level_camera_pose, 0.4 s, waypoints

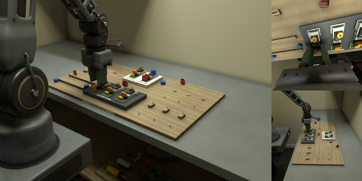R -137 358 855, 0 100 0, 77 0 -63, 25. Base. Camera 426, -1 43 90, 100 2 0
R466589464500600500577500437025 B500500500

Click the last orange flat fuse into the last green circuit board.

R459590456510599513578500437025
